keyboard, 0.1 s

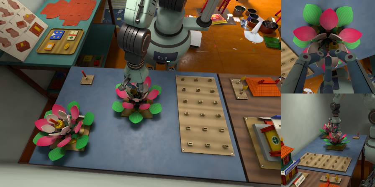R -24 494 324, -1 100 2, -48 -2 88, 7, tips 0 -11 147, 11 6 146, -10 6 146. Base. Camera 652, -1 86 51, 100 1 0

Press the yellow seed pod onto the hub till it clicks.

> f1 i1 q3 j1 z5
